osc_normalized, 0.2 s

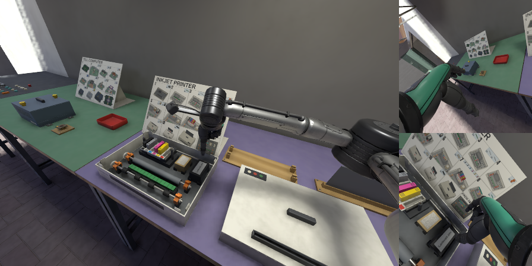R 540 -196 120, 1 0 -100, 89 -45 1, 44, tips 14 6 124, 15 87 125, 6 44 74, -10 40 66, -22 39 60. L 532 395 374, 34 1 -94, -94 -1 -34, 96, tips 15 12 123, 21 -106 124, 4 -106 125, -13 -107 122, -28 -104 102. Base. Camera 171 -30 438, 77 -30 -56, -32 -94 6

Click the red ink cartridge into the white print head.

[0.000, 0.000, 0.000, -0.006, 0.000, 0.002, 0.08, 0.000, 0.000, 0.000, 0.000, 0.000, 0.000, 0.000, 0.000, 0.000, 0.000, 0.000, 0.000, 0.000, 0.000, 0.000, 0.000, 0.000, 0.000, 0.000, 0.000, 0.000, -1.00, 0.000, 0.000, 0.000, 0.000, 0.000, 0.000, 0.000, 0.000, 0.000, 0.000, 0.000, 0.000, 0.000, 0.000, 0.000, 0.000, 0.000, 0.000]
